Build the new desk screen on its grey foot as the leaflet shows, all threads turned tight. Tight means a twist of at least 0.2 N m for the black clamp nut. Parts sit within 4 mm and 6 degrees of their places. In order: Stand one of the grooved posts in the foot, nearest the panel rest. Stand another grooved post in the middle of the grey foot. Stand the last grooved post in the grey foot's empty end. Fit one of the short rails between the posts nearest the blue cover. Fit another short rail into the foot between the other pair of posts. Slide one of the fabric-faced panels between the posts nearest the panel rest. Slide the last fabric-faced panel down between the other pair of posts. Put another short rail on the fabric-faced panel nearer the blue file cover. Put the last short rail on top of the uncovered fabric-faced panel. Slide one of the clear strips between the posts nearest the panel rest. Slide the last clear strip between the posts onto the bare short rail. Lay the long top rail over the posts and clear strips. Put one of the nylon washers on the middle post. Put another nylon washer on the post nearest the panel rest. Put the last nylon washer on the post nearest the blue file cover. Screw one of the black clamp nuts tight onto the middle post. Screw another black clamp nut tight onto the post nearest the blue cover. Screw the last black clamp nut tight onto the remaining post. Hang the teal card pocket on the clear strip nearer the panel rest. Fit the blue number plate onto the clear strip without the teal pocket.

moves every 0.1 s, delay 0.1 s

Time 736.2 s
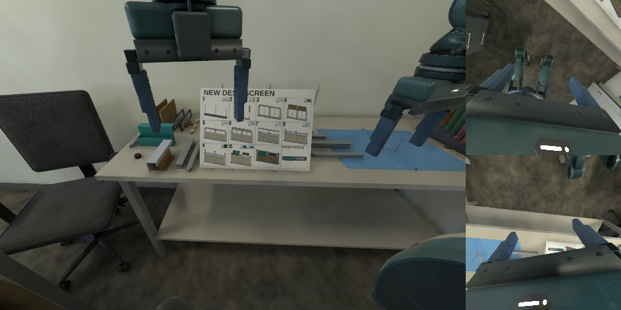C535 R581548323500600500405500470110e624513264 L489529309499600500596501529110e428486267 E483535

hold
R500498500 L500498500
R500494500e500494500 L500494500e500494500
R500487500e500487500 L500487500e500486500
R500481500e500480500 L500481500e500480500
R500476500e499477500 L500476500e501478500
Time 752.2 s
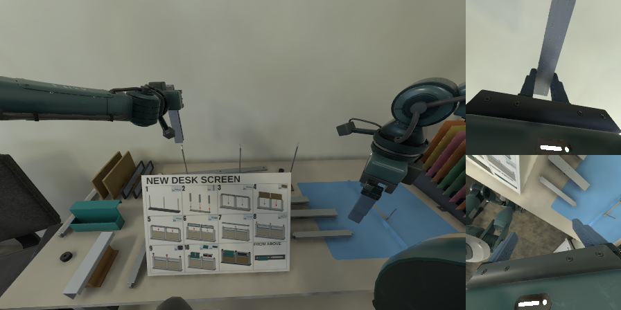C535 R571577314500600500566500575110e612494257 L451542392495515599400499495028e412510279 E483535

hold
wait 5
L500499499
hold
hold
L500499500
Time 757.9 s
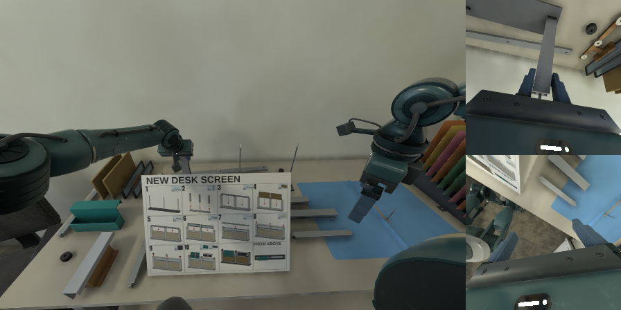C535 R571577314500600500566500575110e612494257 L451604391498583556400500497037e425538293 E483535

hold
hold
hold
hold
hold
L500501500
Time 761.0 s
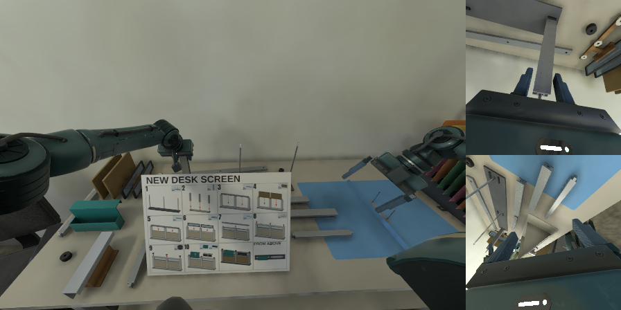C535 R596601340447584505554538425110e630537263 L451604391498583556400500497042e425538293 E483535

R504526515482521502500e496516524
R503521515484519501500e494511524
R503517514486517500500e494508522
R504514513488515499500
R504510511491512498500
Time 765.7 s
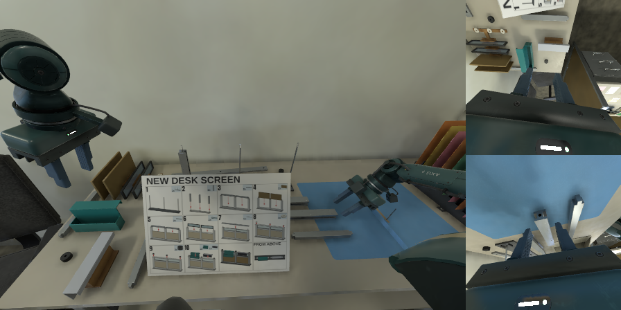C535 R599635353447585498504500400046e622552287 L419562315473596503486500401042e392497251 E483535

L486504470500481495500
L487504470500481496500
L487505470500481496500
L487507471500482496500e479519474
L486508470501481496500
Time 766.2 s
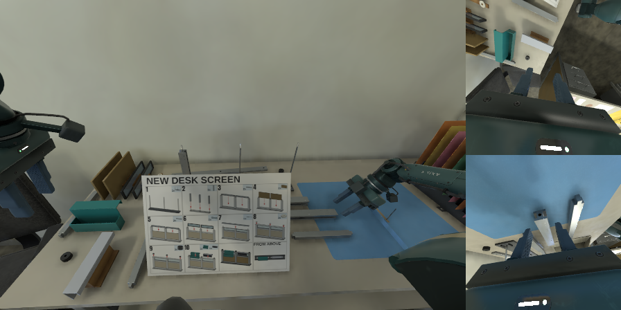C535 R599635353447585498504500400046e622552287 L412563299481598496520500402042e382502238 E483535

L487509470501481496500
L487509470501481496500
L487509471502482496500e483531468
L487510471502481496500e484535467
L486511471502481497500
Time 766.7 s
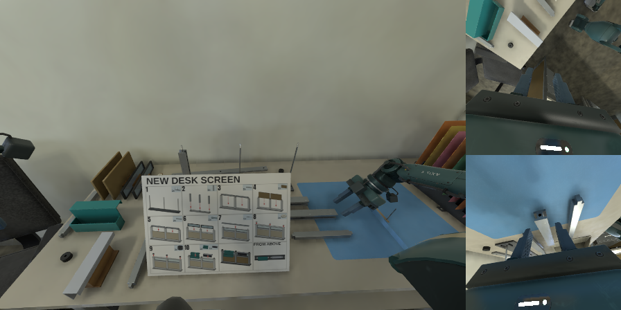C535 R599635353447585498504500400046e622552287 L405568284490599494552500414042e372515222 E483535

L487512472502481497500
L487513472503482497500
L486513471503482497500
L487513472503482498500
L489511477502484498500
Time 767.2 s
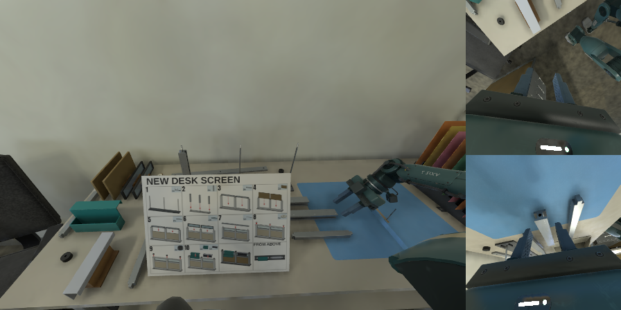C535 R599635353447585498504500400046e622552287 L397575267498600498580500439042e369541200 E483535

L492508483501488499500
L495504490
L498501496500498500500
L500500500
hold
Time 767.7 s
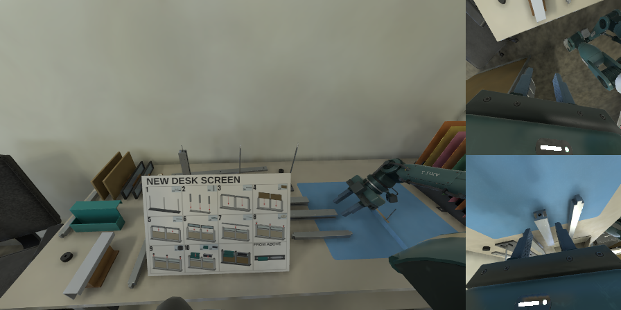C535 R599635353447585498504500400046e622552287 L394578261500600500587500451042e370549195 E483535

hold
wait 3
R500501500
hold
hold
hold
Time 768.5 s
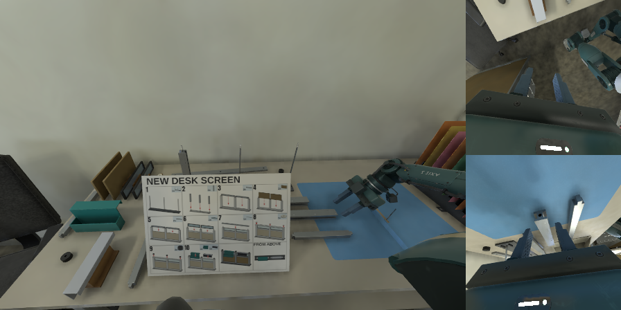C535 R599635353447585498504500400046e622552287 L394578261500600500587500452042e370549195 E483535

R496506500
R491511500500499500500
R488515501
R487517501500499500500
R489515501500499500500
R491513500
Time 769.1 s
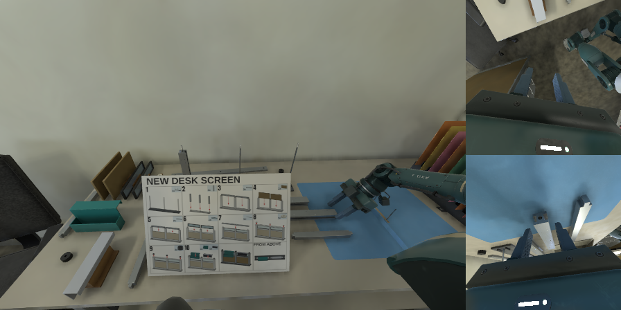C535 R595641353447585497505500400046e621554290 L394578261500600500587500451042e370549195 E483535

R494511500
R494509499
R496505500
R499502500
hold
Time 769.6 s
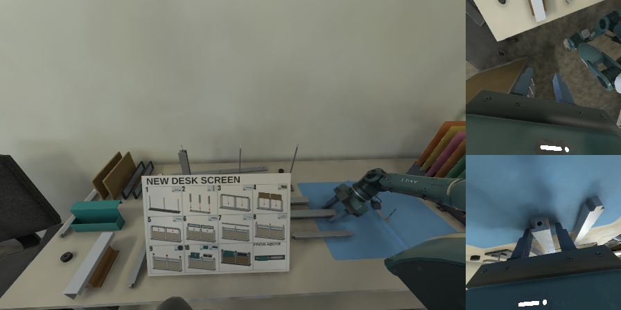C535 R591646353447585497506500400046e619557292 L394578261500600500587500451042e370549195 E483535

R500500500500500500471
R500500500
hold
hold
hold
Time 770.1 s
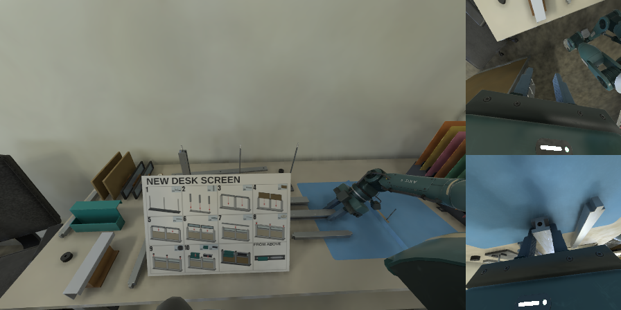C535 R591646353447585497506500400028e619557292 L394578261500600500587500451042e370549195 E483535

hold
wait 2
R500491500
R500480500
R499463500
R498451501
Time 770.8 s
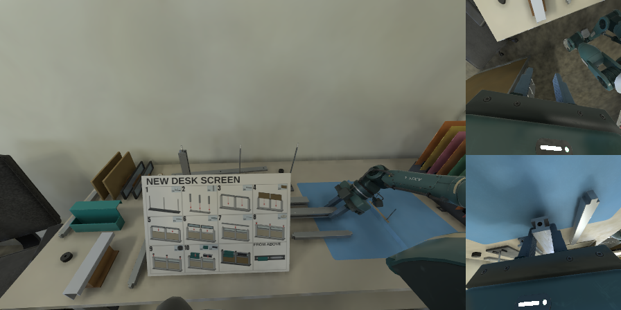C535 R592641353448585497506500400028e620555290 L394578261500600500587500451042e370549195 E483535

R496442504500498499500
R494438507500496498500
R490439512500494496500
R486441517500492494500
R482445523501490491500
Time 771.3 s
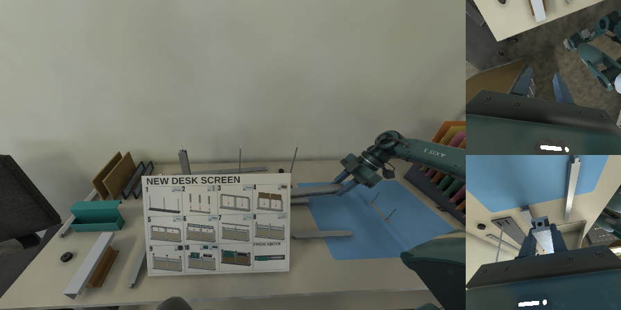C535 R588608358455589494513500401028e623547287 L394578261500600500587500451042e370549195 E483535

R480449527502489489500e481493533 Le499500500
R478450530503488489500
R477450532503487488500
R476452532504487488500
R476451533505486488500
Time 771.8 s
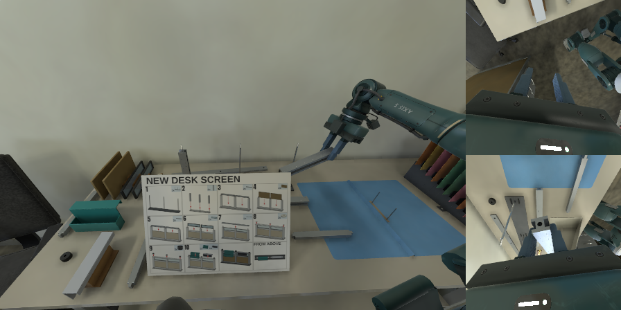C535 R578584372475596491532499405028e613543301 L394577261500600500587500452042e370549195 E483535

R477452533505487489500
R476452533506487489500
R474452533507485488500
R472452533509484486500
R469453532511482486500
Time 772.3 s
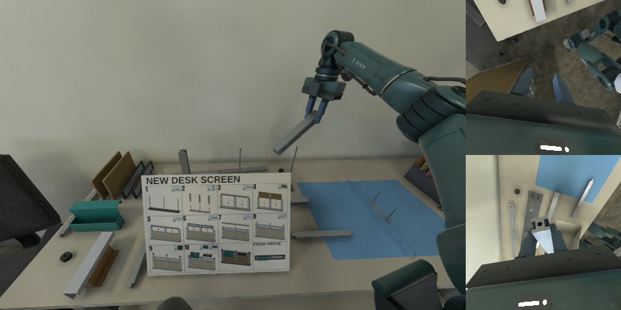C535 R566558388498600497555499416028e588530319 L394577261500600500587500451042e370548195 E483535

R465455531513481485500
R461459527515478485500
R458465523517477485500
R457475516519476486500
R458484508519477488500
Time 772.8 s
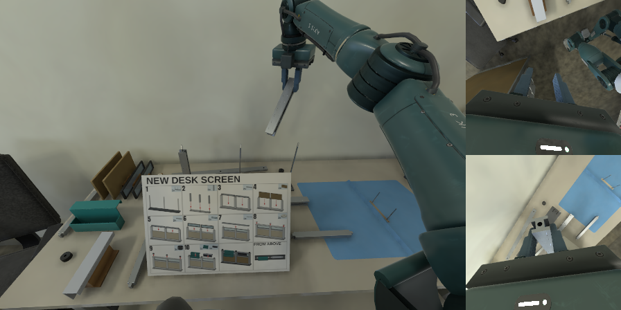C535 R546537402521594527581499441028e562516323 L394577261500600500587500451042e370548195 E483535

R459495499519478490500 L500500500
R458502493519479492500e528503496
R456508488520478494500e528505496
R452511484521477495500e524508496
R453512483521477496500e518510498
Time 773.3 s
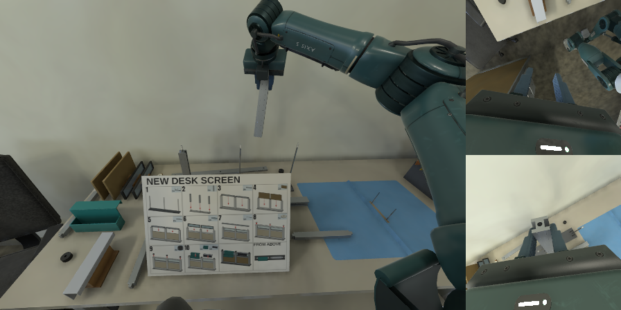C535 R524536400516573567597499477028e573517321 L394578261500600500587500451042e370549195 E483535

R457511485519480498500
R468510488514485500500
R481513493508491500500
R492511497503495500500
R497506499501498500500
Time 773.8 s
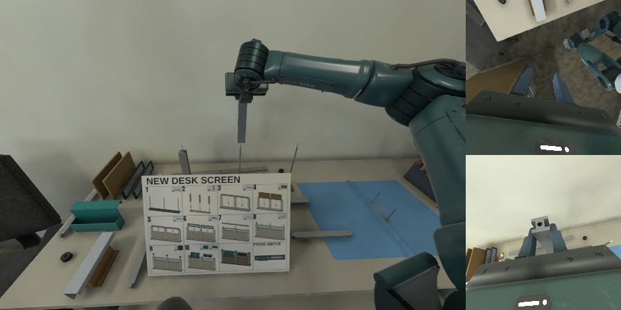C535 R507543394496553585600499505028e580522321 L394578261500600500587500451042e370549195 E483535

hold
R500499499
hold
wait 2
R500500501
R500501502500501500500
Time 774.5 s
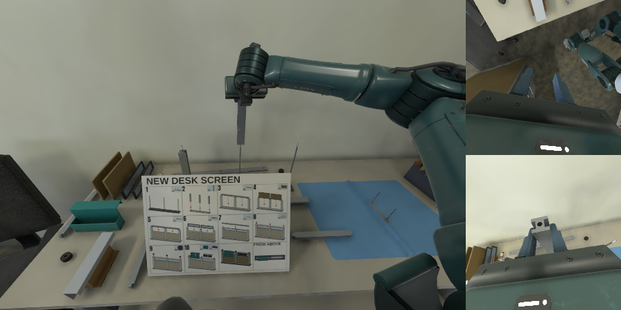C535 R507543394496552585600499505028e580523321 L394578261500600500587500451042e370549195 E483535

R500503502
R500504501
R500504500500500499500
R500504499
R499504499
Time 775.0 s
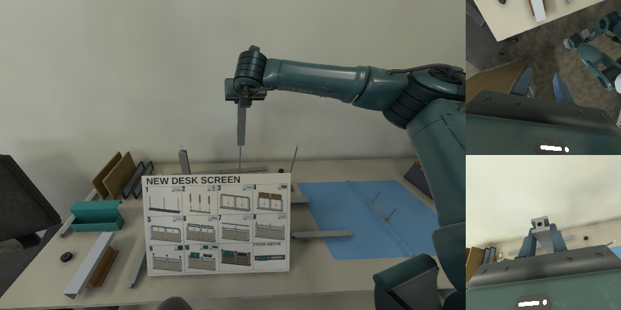C535 R507545394497553585600498504028e580523321 L394578261500600500587500451042e370549195 E483535

R500505500
R500503500
hold
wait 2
R500500500
R500505500500500500505
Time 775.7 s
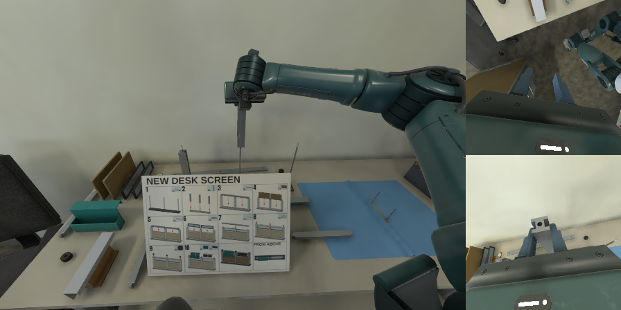C535 R507547394497553585600498505028e580524322 L394578261500600500587500451042e370549195 E483535

R500513499
R500523499
R500530500
R500530500496500500500e500508502
R500521499489500500500
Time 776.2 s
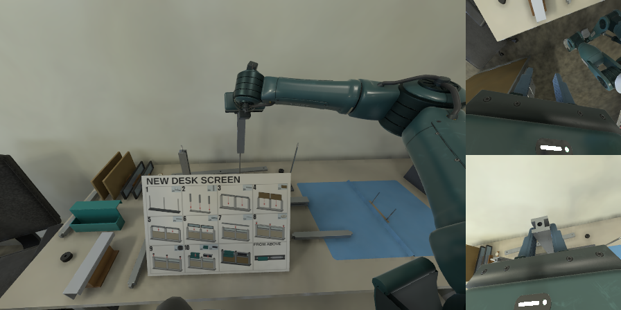C535 R507556394497553585600498505028e580528322 L394578261500600500587500451042e370549195 E483535

R500511498483500500500
R500506497480500499500
R500503498480500499500
R500502498480500499500
R499502497480500500500
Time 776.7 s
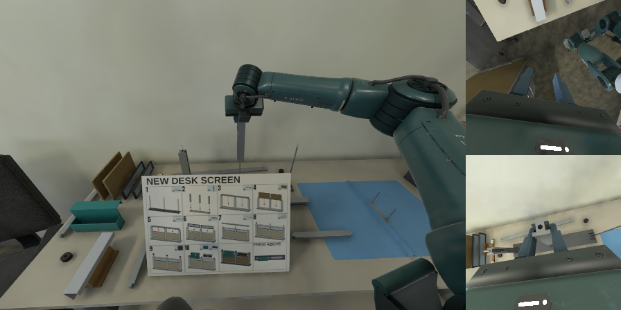C535 R507563394498576565600498505028e575527324 L394578261500600500587500451042e370549195 E483535

R500502497480500500500
R500502498479500499500
R500503498479500499500
R500504498480500499500
R500507498481500499500
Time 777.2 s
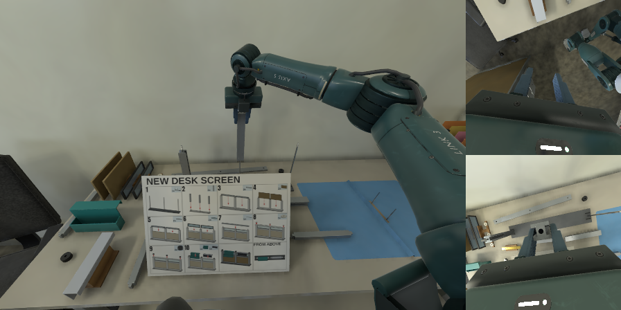C535 R507564393500593537600498505028e566527326 L394578261500600500587500451042e370549195 E483535

R500517498485500499500
R500530499
R501539500
R501540501
R501540501
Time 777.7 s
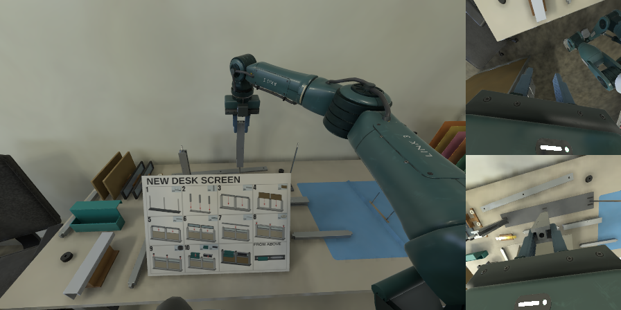C535 R507575392501598517600498505028e558532328 L394578261500600500587500451042e370549195 E483535

R501541501500500500500
R501538501
R500536502
R500529502
R500520502
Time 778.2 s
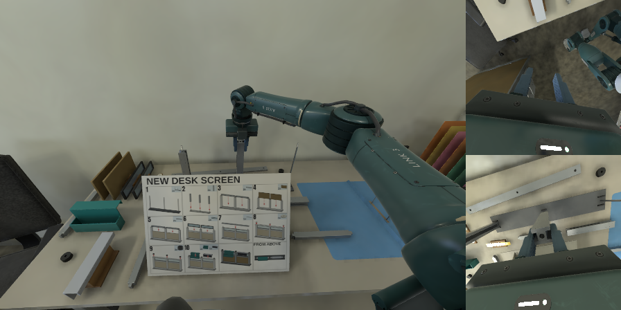C535 R507597392501599517600498506028e560543329 L394578261500600500587500451042e370549195 E483535

R500513501
R500509502
R500506502
R500503501
hold
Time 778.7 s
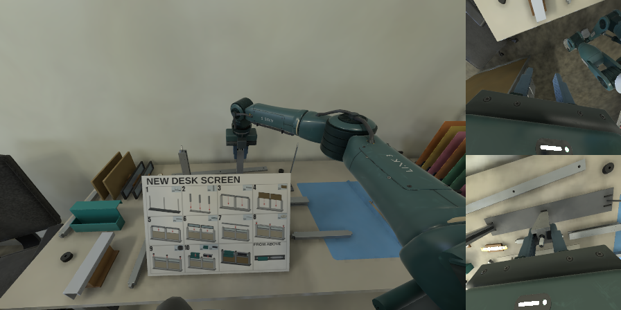C535 R507604392501599517600498506028e560545329 L394578261500600500587500451042e370549195 E483535

hold
hold
R500499502500500500514
hold
hold
hold
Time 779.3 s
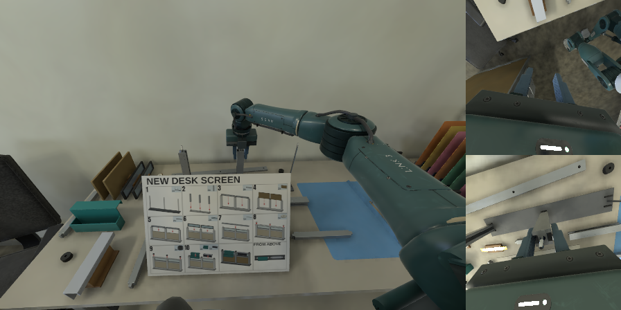C535 R507604393501599517600498506036e559545329 L394578261500600500587500451042e370549195 E483535

hold
hold
hold
hold
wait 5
R500491498500500500504
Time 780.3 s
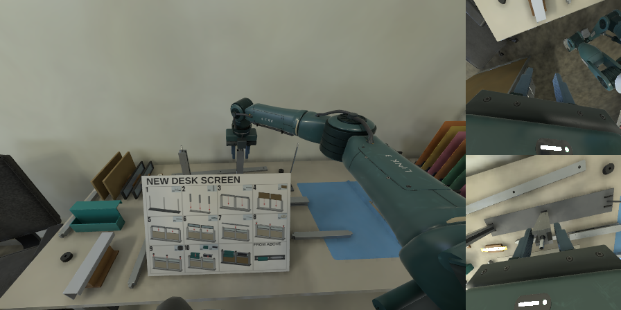C535 R507604393501599517600498506042e559545329 L394578261500600500587500451042e370549195 E483535

R500481497
R500468495
R501457492
R504447490501498500500
R508445488502494501500
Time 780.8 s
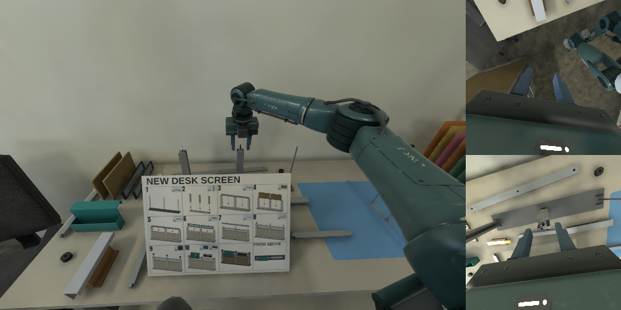C535 R507589390501598518600498506046e562539328 L394578261500600500587500451042e370549195 E483535

R520456486505485501500e537479490
R531475485508477502500e555490484
R538498487510471503500
R539515489511469505500
R538528490510470506500
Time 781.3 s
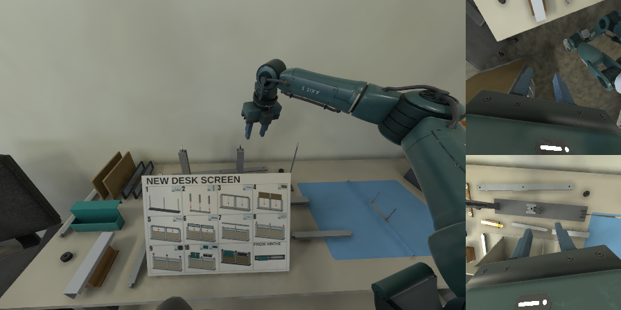C535 R521575384489595529591499541046e583532322 L394578261500600500587500451042e370549195 E483535

R537534489510470507500
R537539489509470508500
R536542489508471509500
R535545489507472509500
R533547489506473509500
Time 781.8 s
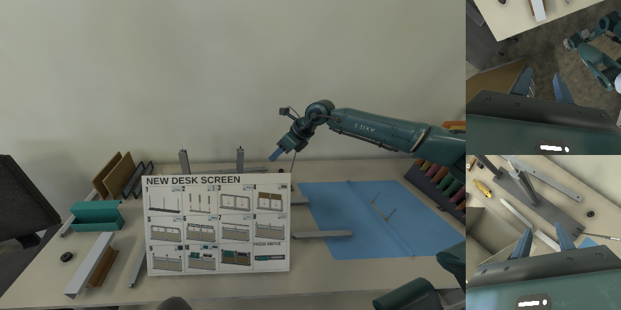C535 R540594378460587529558499582046e609545305 L394578261500600500587500451042e370549195 E483535

R531547489505474509500
R530549489504475508500
R530550489503476508500
R528548489503477509500
R526545490502478509500
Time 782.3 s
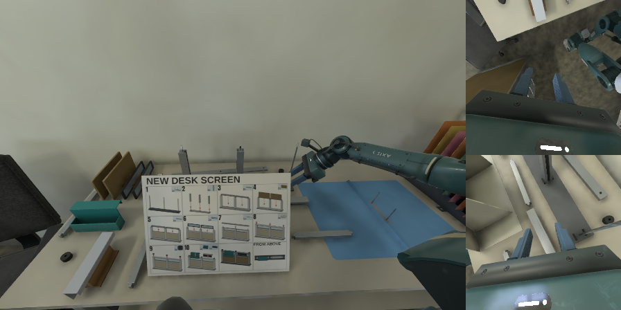C535 R556620372438577511517500598046e615554298 L394578261500600500587500451042e370549195 E483535

R521540491501481507500
R508529494501488504500
R498520496501494502500
R496509499
hold
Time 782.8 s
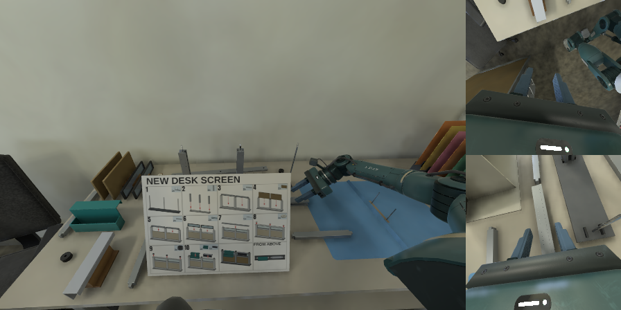C535 R561636368429571496494500600046e609564302 L394578261500600500587500451042e370549195 E483535

R500500501
hold
hold
R496505499
R492509499500499499500
R488513499
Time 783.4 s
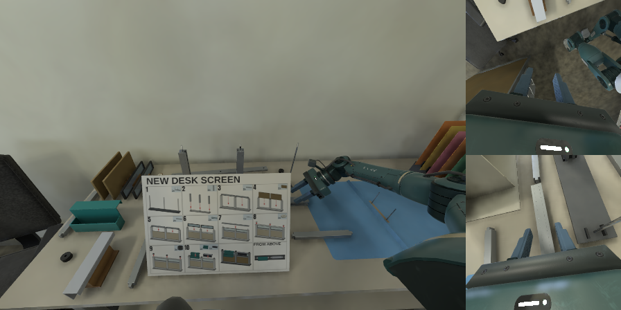C535 R560638368430571496494500600046e608565303 L394578261500600500587500451042e370549195 E483535

R487514499e493503506
R489513499
R491510500
R492509500
R493507500
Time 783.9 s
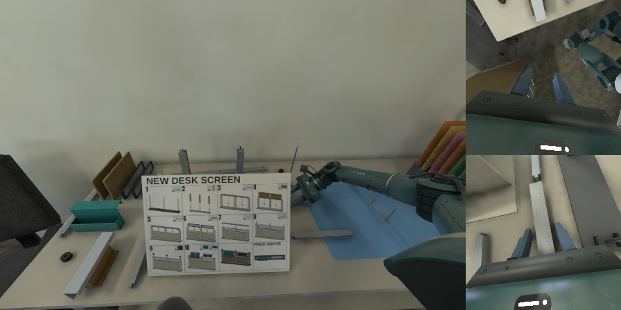C535 R555644368430571495493500600046e605567305 L394578261500600500587500451042e370549195 E483535

R495504500
hold
hold
R500500500500500500471
hold
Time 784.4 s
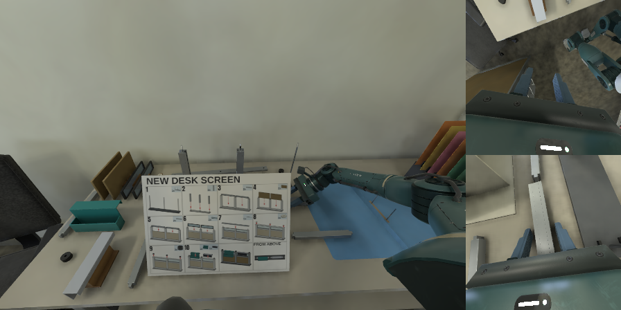C535 R553645368430571495493500600046e604568306 L394578261500600500587500451042e370549195 E483535

hold
hold
hold
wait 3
R501491500500499499500
R501480500500498497500
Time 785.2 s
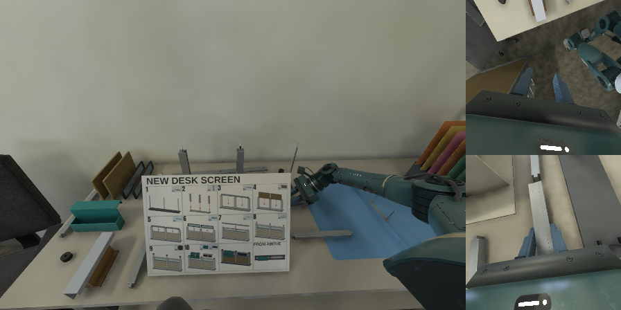C535 R553645368430572495493500600028e604568305 L394578261500600500587500451042e370549195 E483535

R502463502501494494500
R503451503501490491500
R504441505501487488500
R504438505502486487500
R505436505503486486500
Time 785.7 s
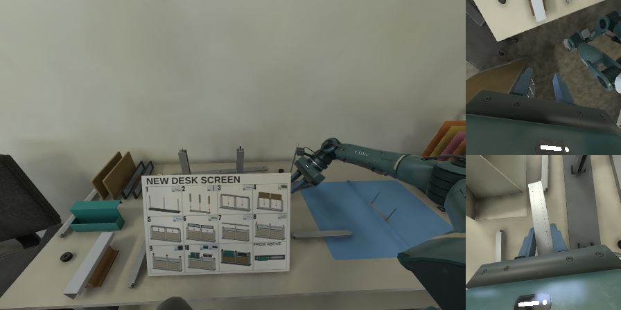C535 R555619370446583486475500597028e607555307 L394578261500600500587500451042e370549195 E483535

R506436506504486487500
R505436507505486487500e491472511
R505436507506485487500e487470512
R505436508506484486500
R506437509507483486500
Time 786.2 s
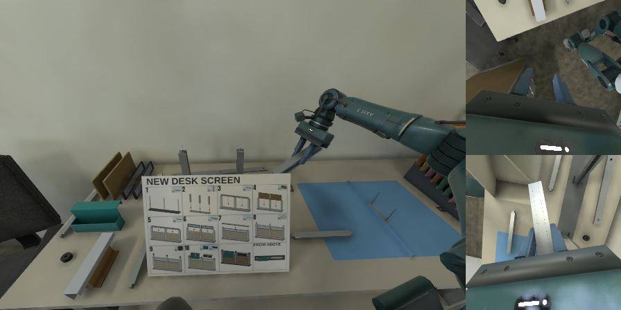C535 R558590373470594485454500589028e604543311 L394578261500600500587500451042e370548195 E483535

R506435511510482485500
R507437513513480484500
R508441515515477483500
R507450517517476483500
R507463518520475484500
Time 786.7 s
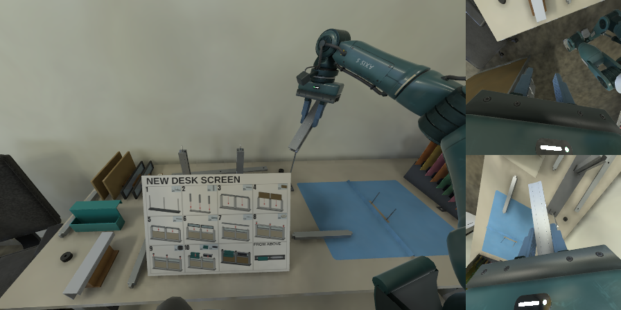C535 R562557380501600500426501567028e595529315 L394578261500600500587500451042e370549195 E483535

R506476519521475486500
R506493518522476488500e519500487
R504504519523476490500
R503512518523475493500
R501515518523475495500
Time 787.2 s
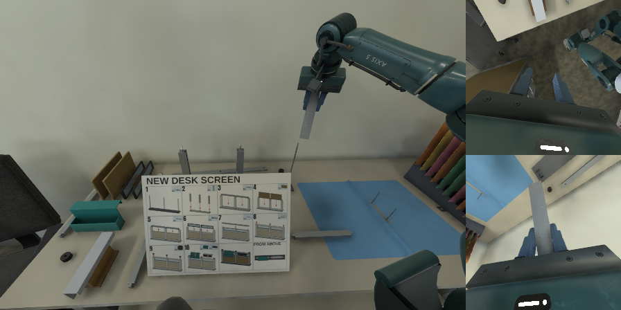C535 R565550390514589543404502529028e600526311 L394578261500600500587500451042e370549195 E483535

R500514516522478497500
R499512513519482499500
R499512508513488500500
R500514504507493500500
R500509501
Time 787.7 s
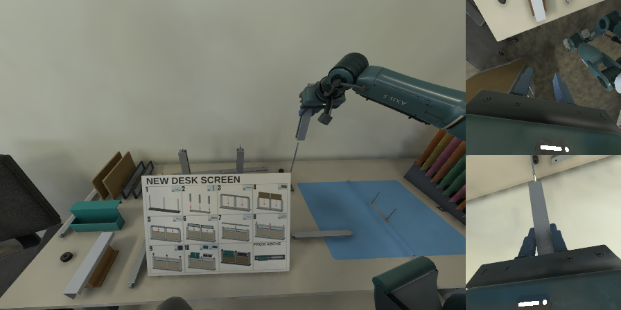C535 R564558396499571571400502497028e613535301 L394578261500600500587500451042e370549195 E483535

hold
R500499500
hold
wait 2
R500501500
R500503500
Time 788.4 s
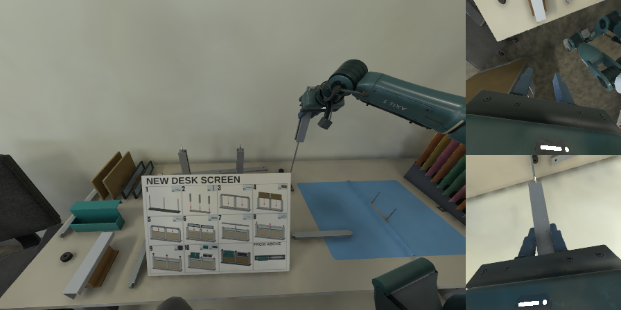C535 R565560397498570571400502495028e614536300 L394578261500600500587500451042e370549195 E483535

R500504500500499500500
R500504500
R501505500
R500505500
R500504500
